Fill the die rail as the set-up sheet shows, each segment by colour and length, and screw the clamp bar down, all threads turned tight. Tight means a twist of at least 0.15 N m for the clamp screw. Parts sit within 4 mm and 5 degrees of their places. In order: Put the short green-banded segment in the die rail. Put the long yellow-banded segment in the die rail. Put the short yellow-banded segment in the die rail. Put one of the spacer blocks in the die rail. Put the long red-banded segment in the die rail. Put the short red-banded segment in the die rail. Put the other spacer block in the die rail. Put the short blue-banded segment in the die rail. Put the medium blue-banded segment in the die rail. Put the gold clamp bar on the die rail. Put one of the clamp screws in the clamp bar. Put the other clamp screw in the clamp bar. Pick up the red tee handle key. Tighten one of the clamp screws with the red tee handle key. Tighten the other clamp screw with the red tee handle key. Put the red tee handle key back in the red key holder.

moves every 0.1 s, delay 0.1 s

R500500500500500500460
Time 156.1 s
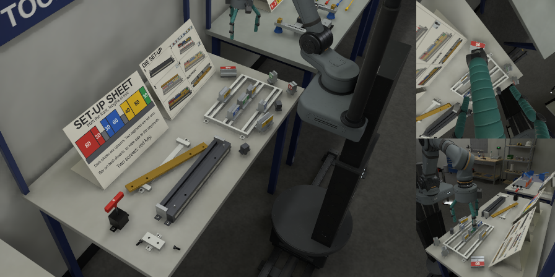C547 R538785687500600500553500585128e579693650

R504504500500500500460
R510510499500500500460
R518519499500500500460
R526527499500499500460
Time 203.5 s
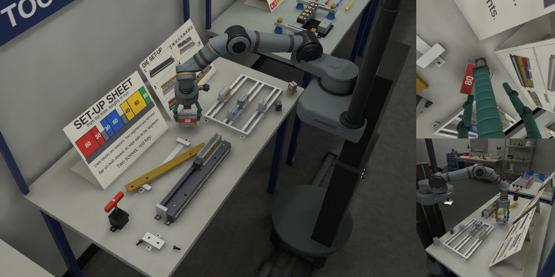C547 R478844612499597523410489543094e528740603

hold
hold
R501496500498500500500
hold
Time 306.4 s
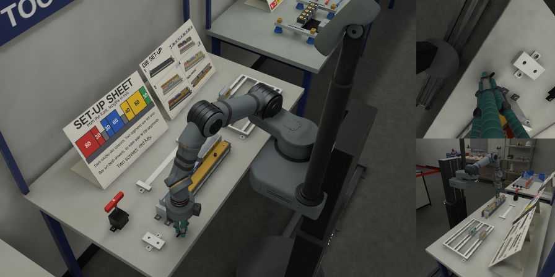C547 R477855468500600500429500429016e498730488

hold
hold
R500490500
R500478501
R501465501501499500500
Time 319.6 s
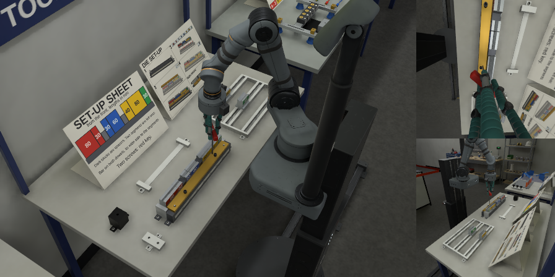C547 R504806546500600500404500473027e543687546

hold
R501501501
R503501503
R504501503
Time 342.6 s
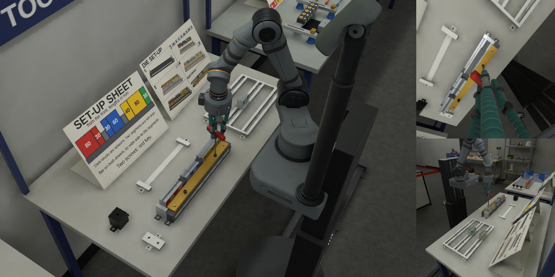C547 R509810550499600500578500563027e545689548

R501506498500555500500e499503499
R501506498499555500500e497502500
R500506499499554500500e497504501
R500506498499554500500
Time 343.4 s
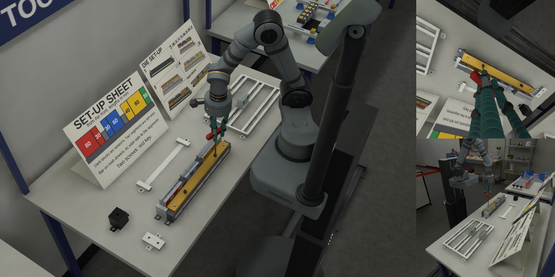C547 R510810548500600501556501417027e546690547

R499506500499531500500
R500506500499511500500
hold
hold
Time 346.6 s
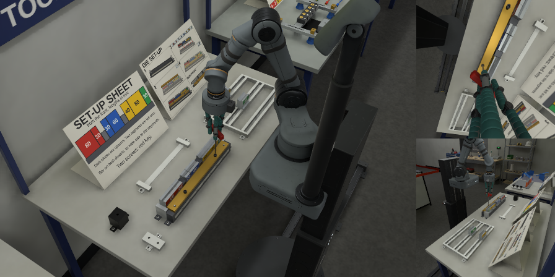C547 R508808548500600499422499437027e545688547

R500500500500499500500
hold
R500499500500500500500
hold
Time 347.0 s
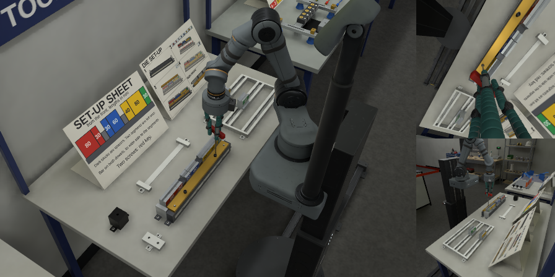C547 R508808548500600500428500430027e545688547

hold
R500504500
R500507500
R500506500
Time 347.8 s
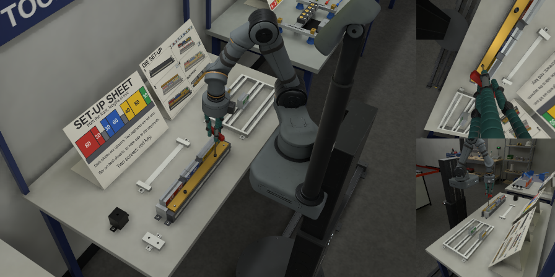C547 R508811548500600500419500442027e542689547

R500500501499555500500
R502500502499555501500
R502500502499556501500
R501500503499556499500
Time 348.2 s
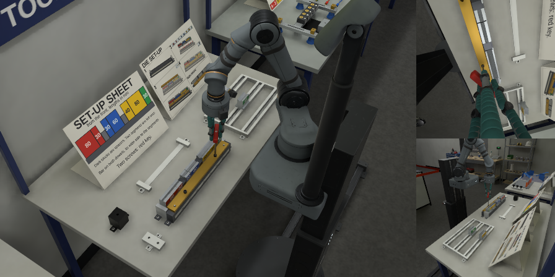C547 R508811549499600501402499520027e544690547

R500500503499555499500
R500500502499555500500
R501500502500555500500
R501500501500555500500
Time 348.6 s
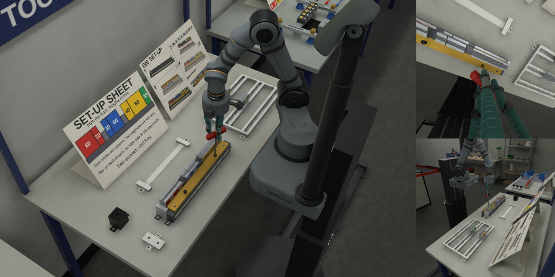C547 R508811550500600500451500587027e544690548

R501500500500554500500
R502500499500555501500
R502500498500555501500
R502500499500555501500
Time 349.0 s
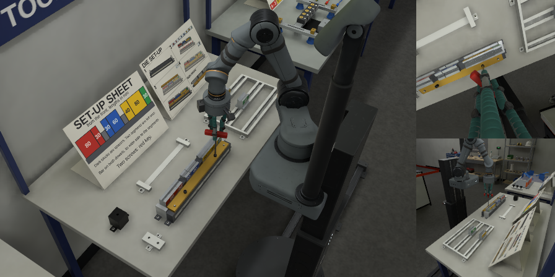C547 R509811550500600500533500594027e544690548

R502500499500555500500
R502500500500556500500
R502500500500556500500e504502500
R501500500500555500500
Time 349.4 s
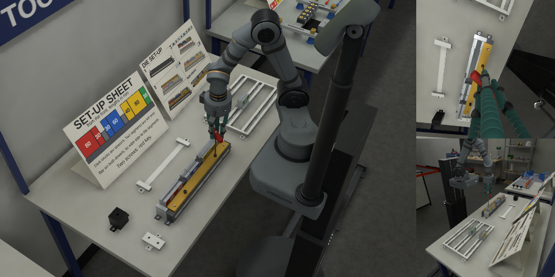C547 R510811549500600500593500537027e545689548

R500500499501555500500
R499500498501555499500
R498500498501555499500
R499500498500555500500
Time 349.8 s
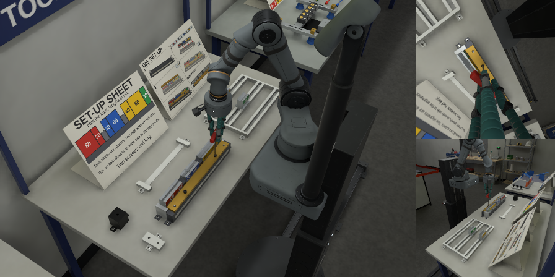C547 R510811548500600500589500455027e545690547

R500500498500556500500
R499500499500555500500
R499500500500551499500
R499500500500532499500e501503501
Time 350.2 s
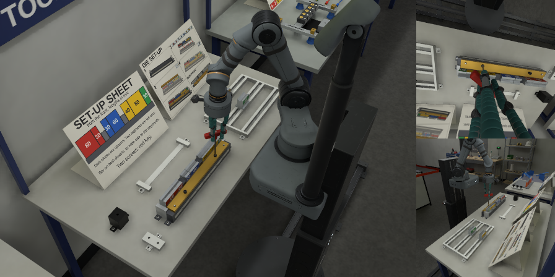C547 R509811548500600500526500403027e545690547

R501500500500511500500
R502500500500502500500
R501500500
hold
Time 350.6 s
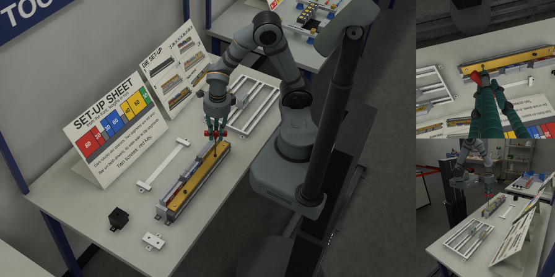C547 R509811548499600500497500400027e546691547

R500499500500499499500
R501496500500494499500
R502492500500486499500
R502492500500470500500
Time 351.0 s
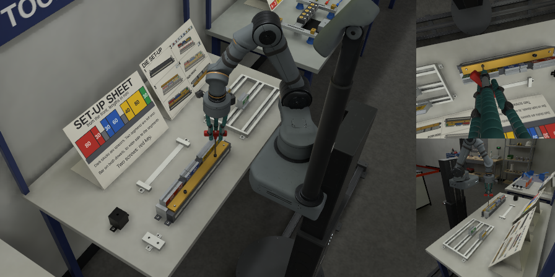C547 R509811548500600500501500400027e546691547

R501497501500456500500
R501500501501450500500
R501501501500449500500
R501500502500448500500
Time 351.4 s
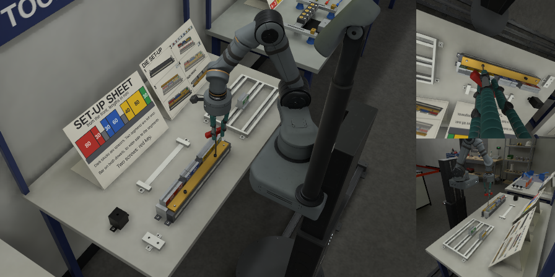C547 R509809548500600500557500418027e547690547

R501499502500448500500
R501500502500449500500
R500500502500448500500
R499500503500448500500
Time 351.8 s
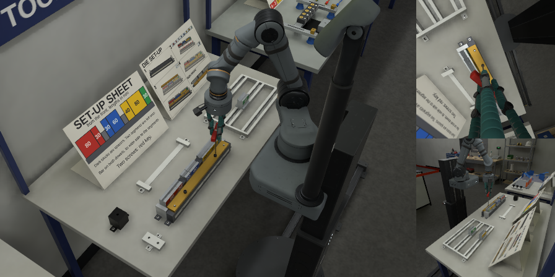C547 R510809549500600500598500483027e547689547

R499500502500448500500
R499500502500448500500
R499499502501448500500
R498500501500448500500
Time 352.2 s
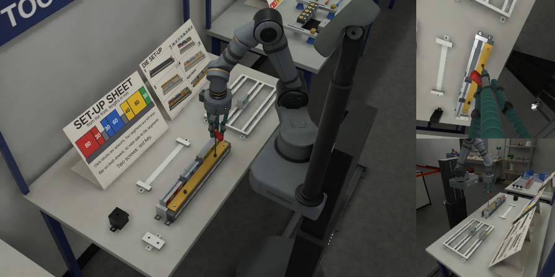C547 R510809550500600500581500559027e546689548

R498500500500449500500
R498500500500449500500
R498500500500452500500
R498500500500470500500
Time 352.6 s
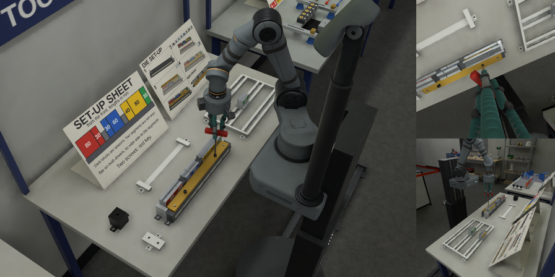C547 R509809550500600500515500599027e546689548

hold
R500499500500498500500
hold
hold
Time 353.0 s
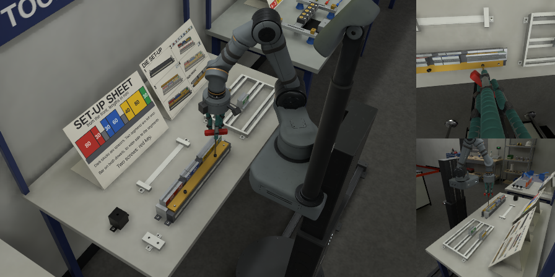C547 R508809550500600500488500599027e545689548

R500503500
R500506500
R500506500
R501505500500504500500
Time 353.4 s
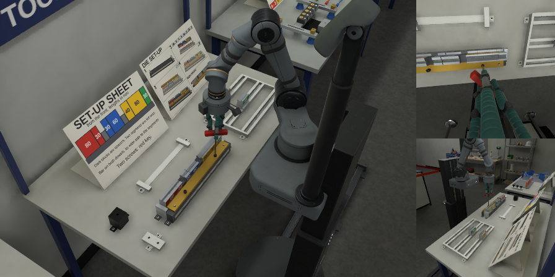C547 R508810550500600500488500599027e544689548

R501503500500522501500
R501501499500542500500
R501501499500550500500e503502500
R502501499500552500500
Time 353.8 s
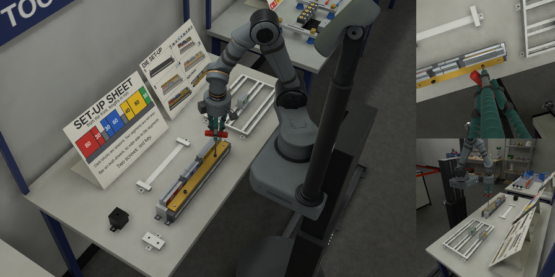C547 R509811550500600500521500598027e543690548

R500500500500498500500
hold
hold
hold
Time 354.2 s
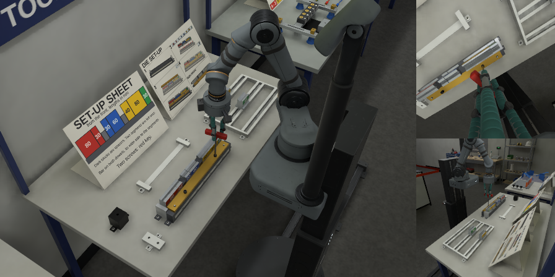C547 R509811550501600500537499593027e544690548

hold
R501500501500507500500
R501500501500515500500
R501500500500518500500
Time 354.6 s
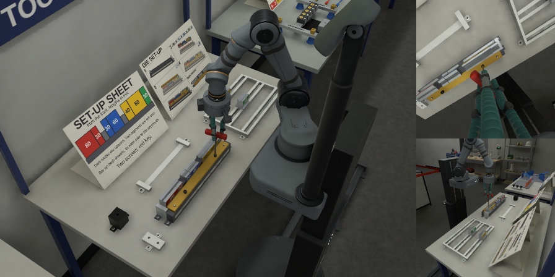C547 R509811550501600500541499591027e544690548

R501500500500518500500
R501500500500517500500
R501500500500519500500
R500500500500496500500
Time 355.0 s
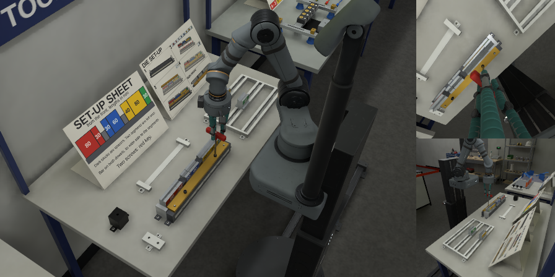C547 R509811550500600500562500578027e544690548

hold
R500500500501495500500
hold
hold
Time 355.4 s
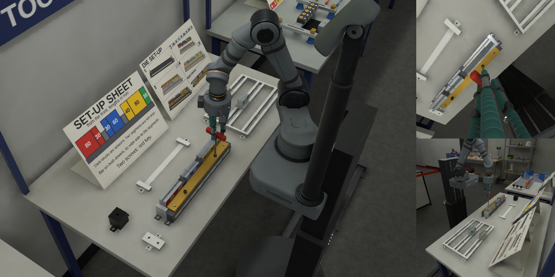C547 R509811550500600500560500580027e544690548

hold
R500500500
R500499500
R500497500
R500496500
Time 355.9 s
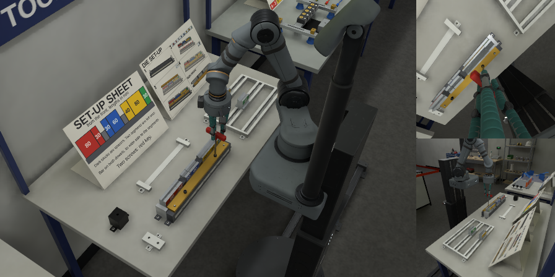C547 R509811550500600500560500580027e544690548

R500495500
R500495500
R500497500
hold
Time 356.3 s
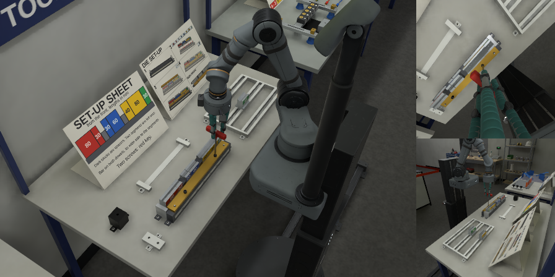C547 R509809550500600500560500580027e546689548

hold
R499494498500496500500
R497489496500489500500
R491491488500473500500
R485497481500458500500
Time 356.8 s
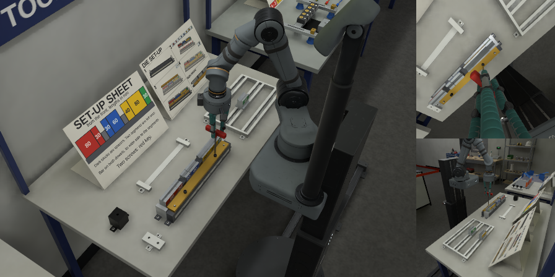C547 R509807549500600500556500583027e547688547

R481500477500450500500
R480501475500447499500
R481500474499446500500
R482500474499446500500
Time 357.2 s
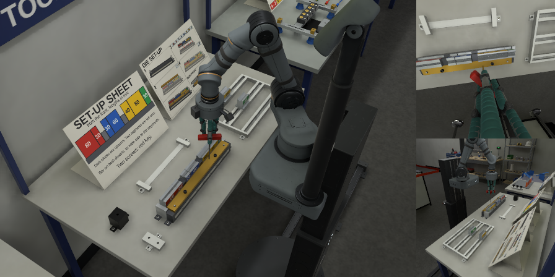C547 R501806540501600501483499599027e541689543

R482500474500445500500
R482500474500446501500
R482500473499446501500
R482499473499445500500
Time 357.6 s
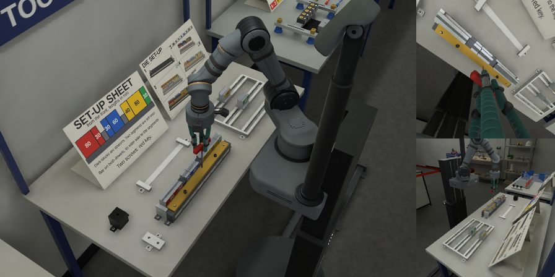C547 R493806528500600501416500554027e533690537

R483499474500446500500
R484500474500446501500
R485500474500447501500
R486500476500451501500
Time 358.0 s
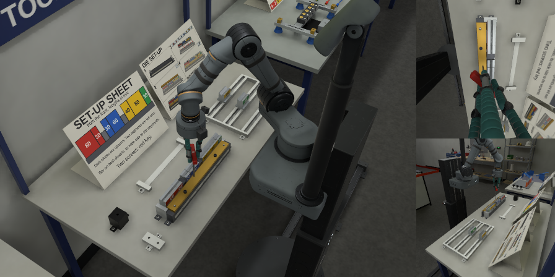C547 R486806518500600500401500484027e526692530

R490500482500464501500
R493500489500477501500e497505495
R497499495500488500500
hold
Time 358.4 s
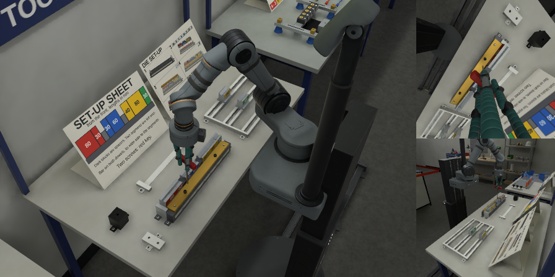C547 R480806508499600500433500426027e522694526

R500500500
hold
hold
R500500498
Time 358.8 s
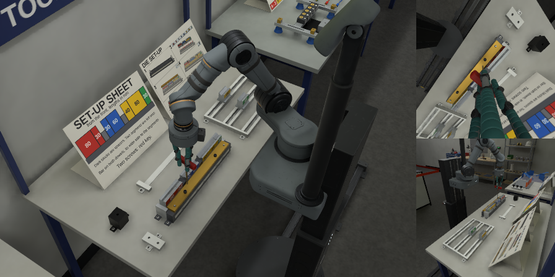C547 R480806508500600500436500423027e522694526

R499501496
R498501494
R498501494
R499501495
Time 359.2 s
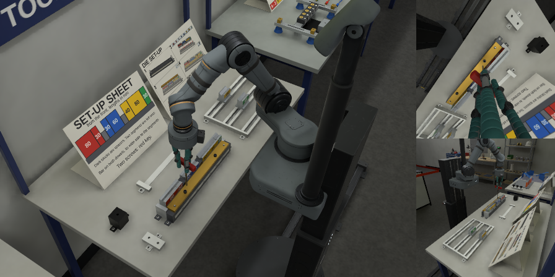C547 R480807506500600500436500423027e521694525

R499501495
R498501494
R498502494
R499502495
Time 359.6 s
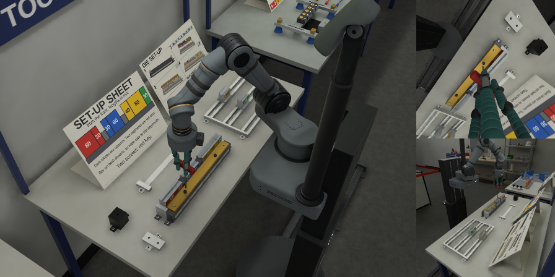C547 R479807504500600500436500423027e520695523

R499502496
R500504498
R500505500
R500505500
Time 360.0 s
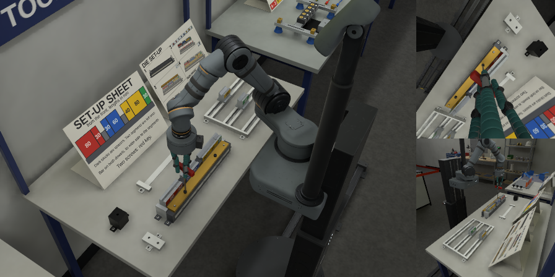C547 R479809502500600500436500423027e519696522

R500500500
hold
hold
hold
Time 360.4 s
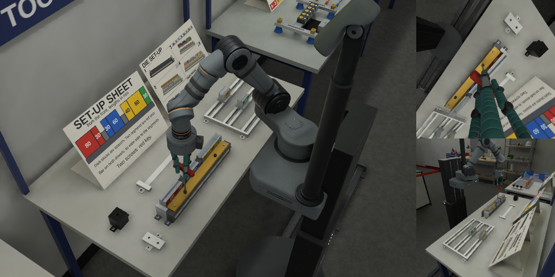C547 R479809502500600500436500423027e518696521

hold
hold
R499501501500523499500
R498502501500546499500
R499503501500554499500
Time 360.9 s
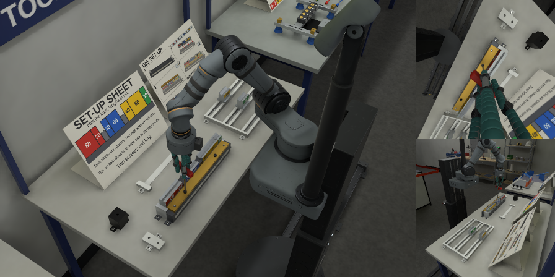C547 R478809502500600500419500441027e518696522

R500503501499555500500
R501503502499555500500
R501503503499555500500
R500503503499554499500
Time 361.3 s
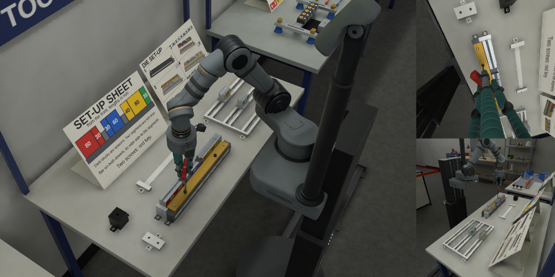C547 R478809503500600499402500521027e518696522

R500503503500555499500
R500503503500555500500
R500503502501555500500e503504501
R500503501501555500500
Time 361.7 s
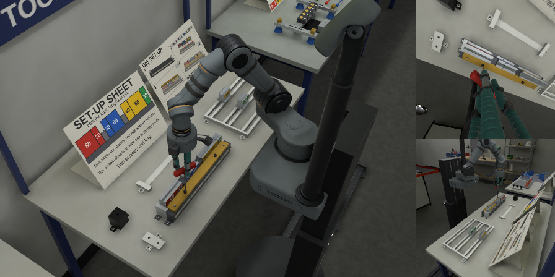C547 R479809504500600499450501587027e519696523

R500503501501555500500
R501503501501555501500
R501503501501554501500
R501503501501555501500
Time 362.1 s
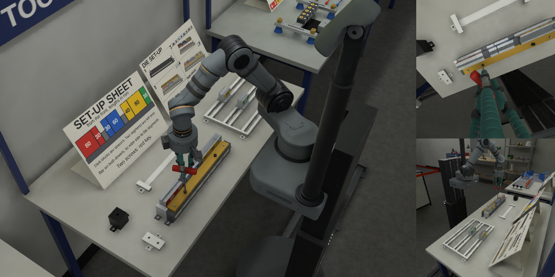C547 R480809504500600499531501595027e520697523

R501503501501556500500
R500503501501554500500
R500503501501555500500
R500503500501555500500
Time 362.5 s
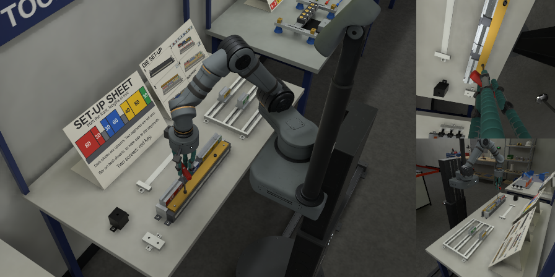C547 R480809503500600499591501540027e521697523

R500503500502555499500
R500503500502554499500
R500503500501555499500e502506498
R500503501501555499500
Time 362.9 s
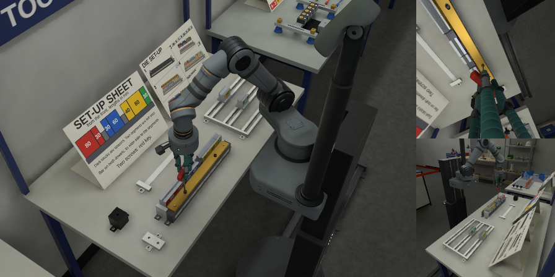C547 R480809502500600500591500459027e521697523

R500503501501551499500
R500503501501531499500
R501503501501511499500
hold
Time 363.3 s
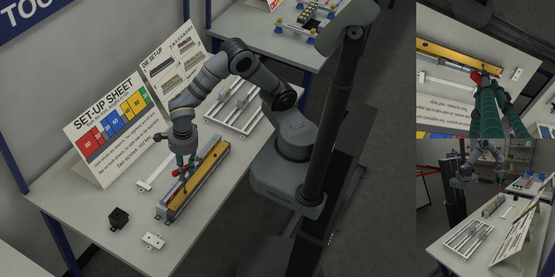C547 R480809502500600499553500415027e521699523

hold
R501498502501494499500
R501493502501485499500
R500493500501467500500
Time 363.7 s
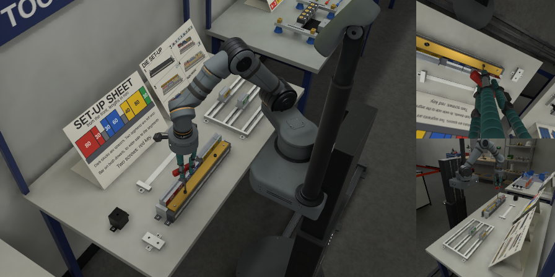C547 R480809503500600500558500418027e522699523

R501497501501451500500
R501500502500445500500
R500500502500443500500
R499500502500443500500
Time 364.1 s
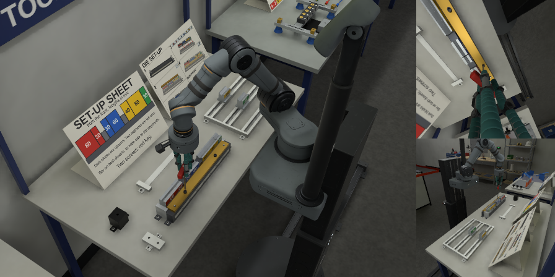C547 R480807503500600501598500478027e522697523

R500500502500444500500
R499500502500444500500
R498499502500443500500
R499500501500442500500
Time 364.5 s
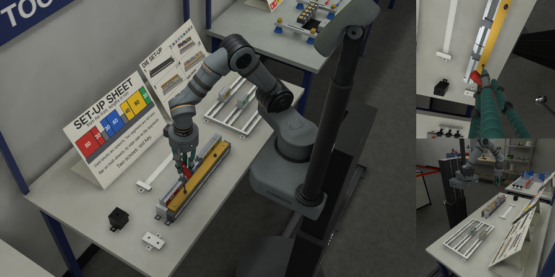C547 R480807504500600500579500561027e521696523

R498500501500442500500
R498500500500443500500
R498500500500444500500
R498500500500443500500
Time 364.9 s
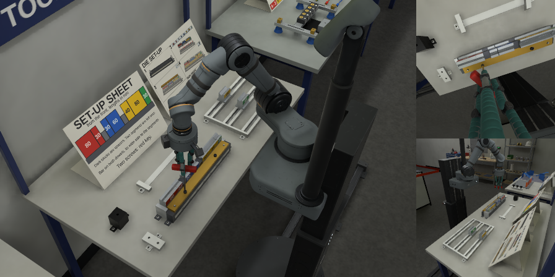C547 R479807504500600500503500600027e520695523

R498500499500443500500
R499500499500443500500
R499500498500443501500
R499499498500443501500
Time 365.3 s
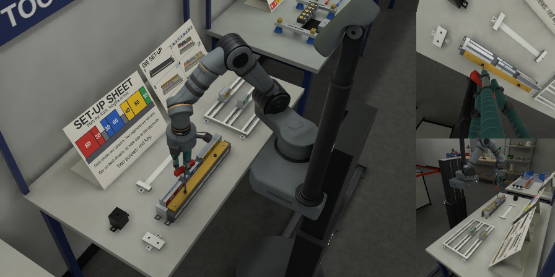C547 R478807504500600499425501566027e519695523

R499499498501443500500e500503499
R500500498501443500500
R501500498500443500500
R501500498500443500500
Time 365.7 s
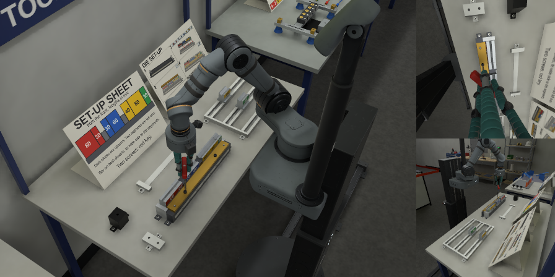C547 R478807503500600500401500484027e519696523

R501500499500443500500
R501500499500442500500
R502500499500447500500
R501500499501467500500
